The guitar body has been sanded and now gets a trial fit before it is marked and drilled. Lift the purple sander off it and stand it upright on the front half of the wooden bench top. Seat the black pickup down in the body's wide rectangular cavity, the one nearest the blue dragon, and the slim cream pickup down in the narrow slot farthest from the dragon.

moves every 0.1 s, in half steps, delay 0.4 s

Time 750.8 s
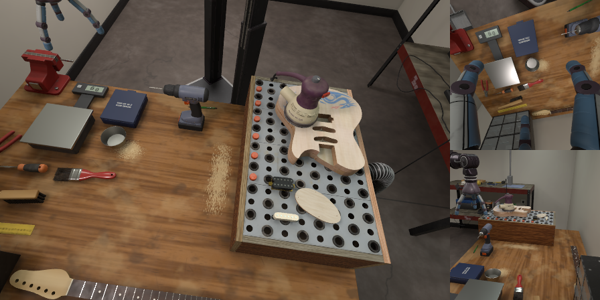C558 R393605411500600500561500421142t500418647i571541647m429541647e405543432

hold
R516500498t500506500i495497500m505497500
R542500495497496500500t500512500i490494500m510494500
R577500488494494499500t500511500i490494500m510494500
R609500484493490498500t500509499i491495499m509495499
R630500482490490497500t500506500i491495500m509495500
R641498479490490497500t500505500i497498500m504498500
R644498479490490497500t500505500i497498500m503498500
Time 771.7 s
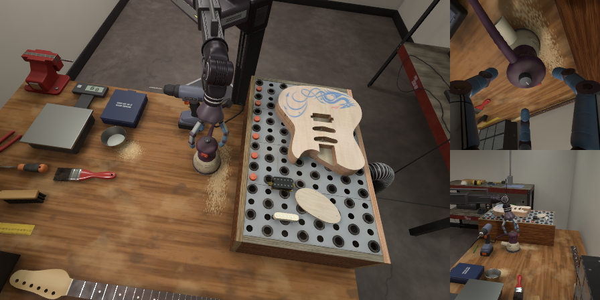C558 R492667365486595473527478406102t500441647i551529647m449530647e498609406

R500432500e499438498
R500442500e498440494
R500458500e498456494
hold
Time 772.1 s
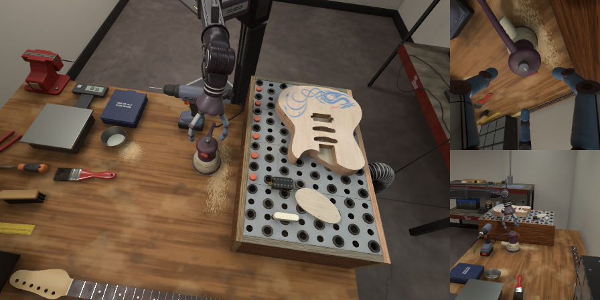C558 R492657365486595473527478406102t500441647i551529647m449530647e498599406

hold
hold
hold
R519498482498494501500t500504500i496498500m504497500
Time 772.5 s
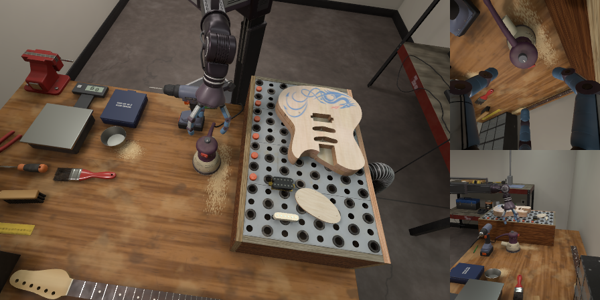C558 R492650365486596474527479406102t500441647i551529647m449530647e497591406

R541498465497486502500t500510500i491495500
R571496442496478505500t500509500m504497500
R590496427495472506500t500501500i496498500m505498500
R604496419495468506500t500498500i498499500m505498500
R609494415495466506500t500499500m504498500
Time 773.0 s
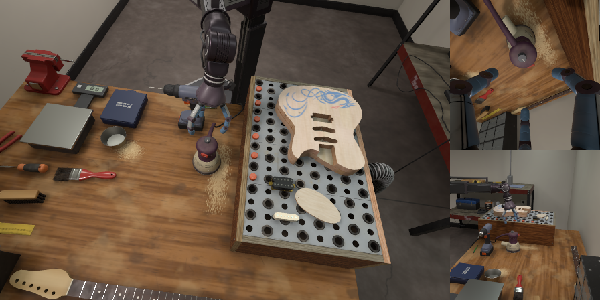C558 R494649363487595473529478407094t500446647i548527647m452528647e499591404

R610494414495464506500m501499500
R609494412493464508500t500508499i490495498m509495499
R609494412493464508500t500502500i499500500m501499500
R609494412493466508500t500501500
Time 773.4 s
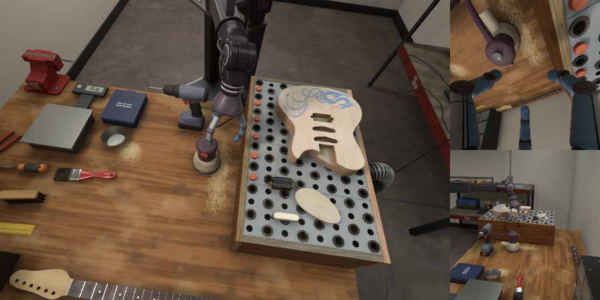C558 R509649351488594469544477413085t500448647i543525647m457525647e511591395

R611494411495466506500
R609494412495466506500i502501500m498501500
R609494412495464506500
R606494415493466508500
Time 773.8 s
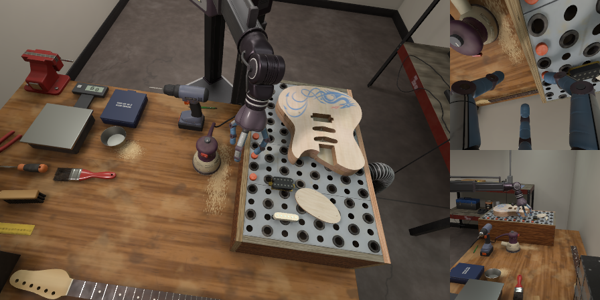C558 R524648339490593465559477423077t500452646i539523646m460523646e522591386

R593494427495470506500
R576496441496476505500
R546496462497484502500
hold
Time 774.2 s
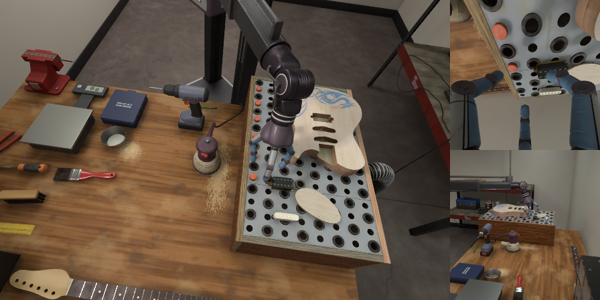C558 R543647324494592460575478437081t500451647i542525647m458524646e539591372

R508498494
hold
hold
R500502500
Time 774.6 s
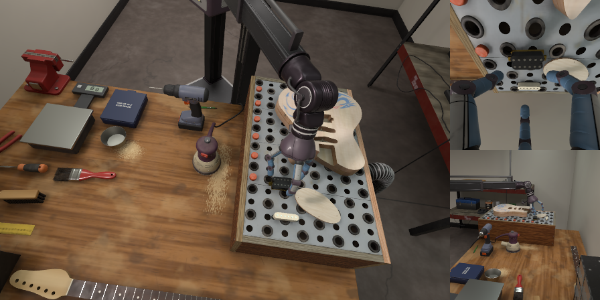C558 R552647316496591458581479446081t500451647i542525647m458524646e546591365

R500510500e502510499
R500526500e502528499
R500546500e502542499
R500558500e502556499
R500558500e500558500
R500544500e501544502
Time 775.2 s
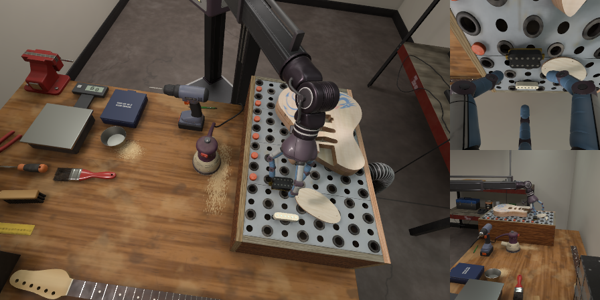C558 R553647316496591458582479447081t500451647i542525647m458524646e547592365

hold
hold
hold
hold
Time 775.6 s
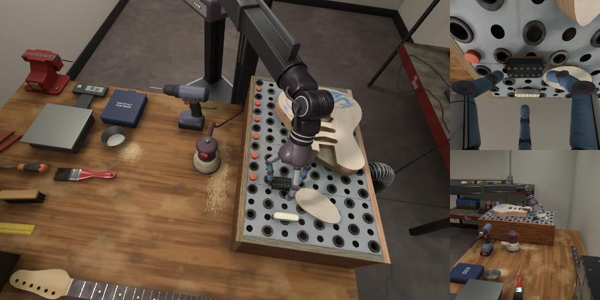C558 R553654316496591458582479447081t500451647i542525647m458524646e547599365

Rt500505500i496497500m504497500
Rt500511500i491494500m509495500
Rt500512500i490494500m510494500
Rt500502500i497498500m503499500
Rt500503499i494496498m504498499
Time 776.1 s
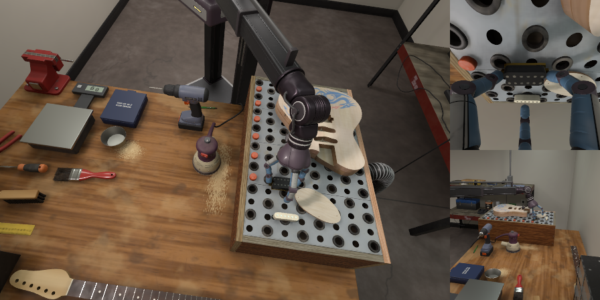C558 R553657316496591458582479447081t500451647i542524647m458524646e547602365

Rt500504499i492494498m505497499
Rt500505499i493494498m505497499
Rt500509498i492493498m506496499
Rt500510498i492492498
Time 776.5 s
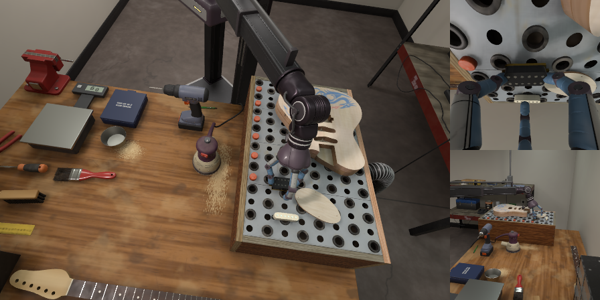C558 R553657316496591458582479447065t500459647i536522647m466519647e547602365

hold
hold
Ri492490498m502499500
R498492501e500492500
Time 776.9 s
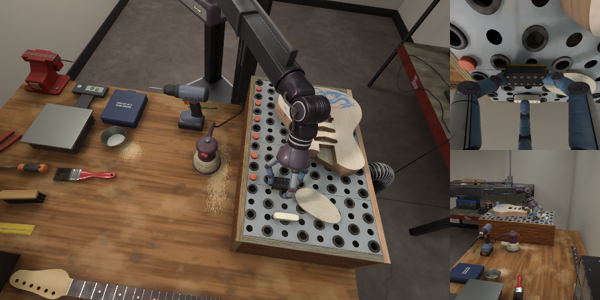C558 R553657315496591458582479447059t500460646i534522646m472516645e547602365

R498476501e500476500
R498454501e500460503
R500436500t500509499i492489498e501446504
R500428500e502438506
R501428502e502438503
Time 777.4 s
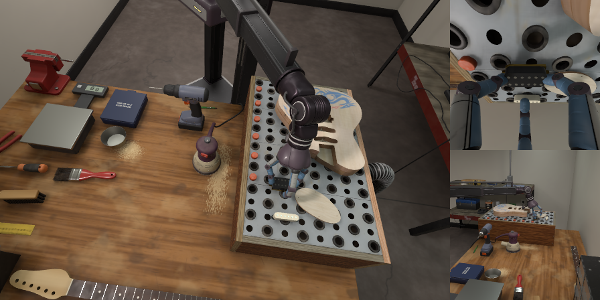C558 R553657315496591458582479447056t500460646i534522647m475514645e547601365

R500440500e500438497
R498458501t500510498i491488497m501500499e501456494
hold
hold
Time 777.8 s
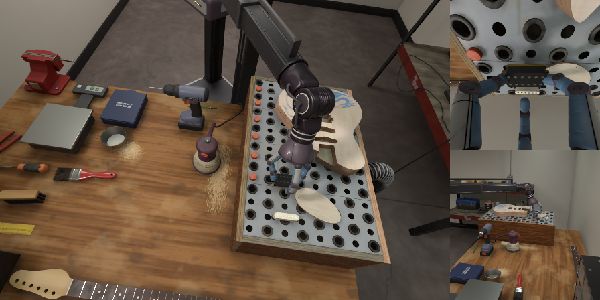C558 R553649315496590457582478447056t500461647i534522647m475514645e547592365

hold
hold
R513500520
R529500543503500500500
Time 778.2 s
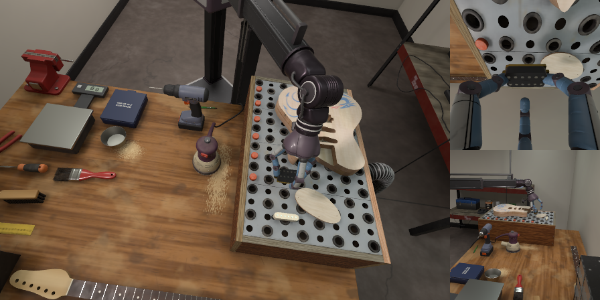C558 R553642316496591458582479447055t500461647i534522647m476514644e547586365

R549500573
R561502592503500500500
R570502603504500499500
R575502609
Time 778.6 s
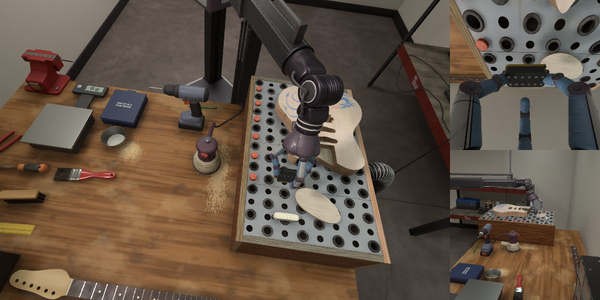C558 R554642318496591458582479447055t500461647i534522647m476514644e548586367

R575502609504500499500
R575502612504500499500
R575504612
R573504610503502498500
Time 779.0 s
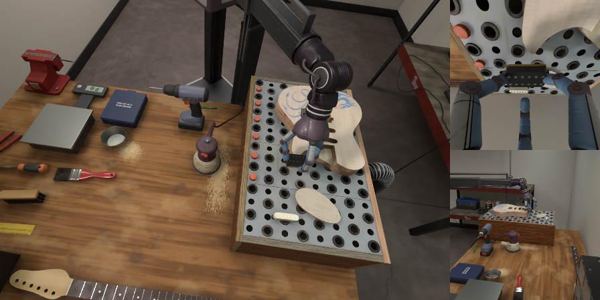C558 R564643332496591460582480446055t500461647i534522647m476514644e557586380

R575504612503500498500
R573502610506500498500
R573502610
R574502607504500499500
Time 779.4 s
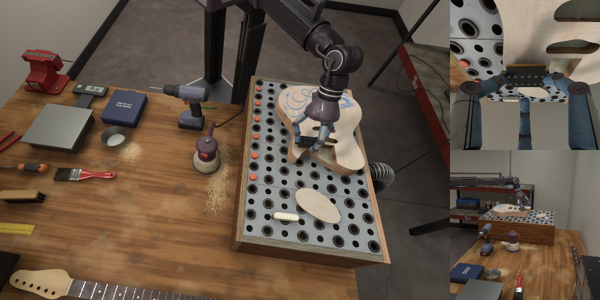C558 R576643349496592461582480446055t500461647i535522647m476514644e567586395

R564502595
R549502576
R533502548502500499500
hold
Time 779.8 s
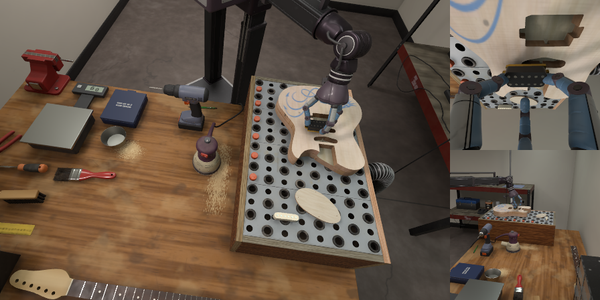C558 R588643367497593463581481445055t500461647i535522647m476514644e576586410

hold
hold
R498500501
hold
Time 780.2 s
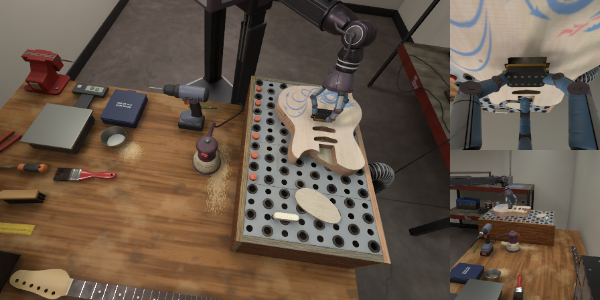C558 R594644376497593464581481445055t500461647i535522647m476514644e581586418

hold
hold
R499504498506500501500
R499506498511500501500
R500506497
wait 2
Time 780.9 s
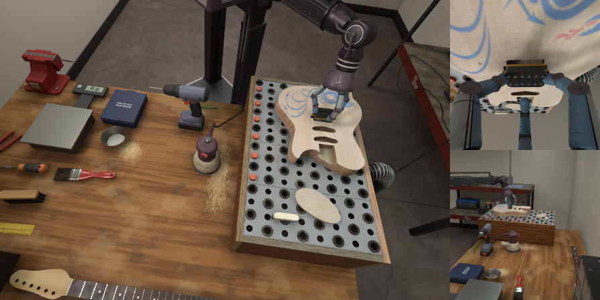C558 R595644376498593464581481445055t500461647i535522647m476514644e581586418

hold
hold
hold
R498502501
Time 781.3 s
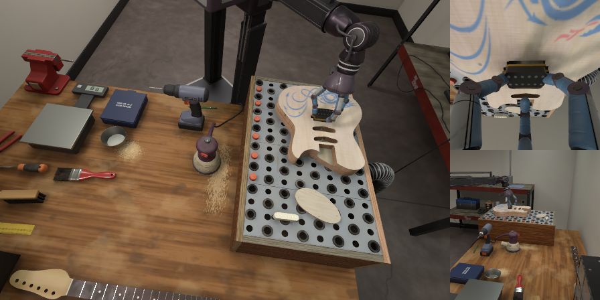C558 R595645376497595469581484444055t500461647i535522647m476514644e582586416

R498506501
R498508501
R500510500
R500510500
R500512500
R500512500
R500510500
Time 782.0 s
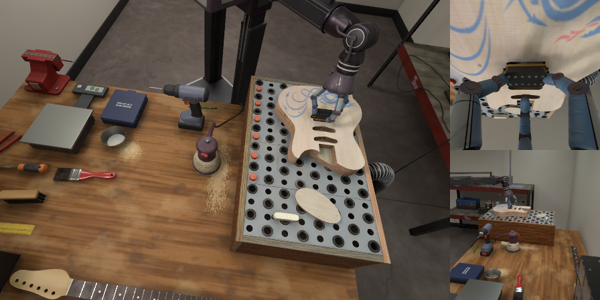C558 R594646376497595469581484444055t500461647i535522647m476514644e582587416

R500508500
R500506500
hold
hold
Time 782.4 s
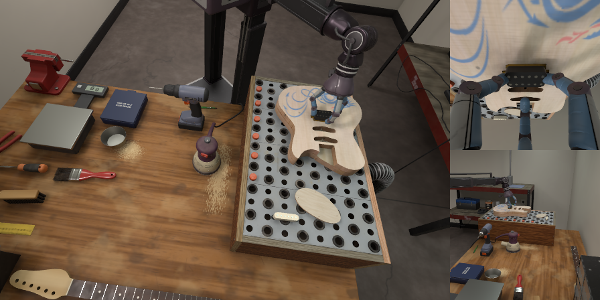C558 R595647376497595469581484444055t500461647i535522647m476514644e582589416

hold
Rt500509498i491490498
Rt500504499i496494499
Rt500499500i501500500
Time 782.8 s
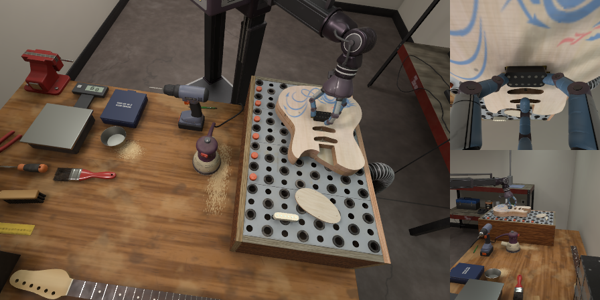C558 R595648376497595469581484444055t500461647i535522647m476514644e582590416

Ri501500500m499501500
Rt500499500i501501500m498501500
Rt500498500i501501500m497502500
Rt500496500i503502500m493504501
Rt500497500i503500500m490506502
Ri501499500m491505502
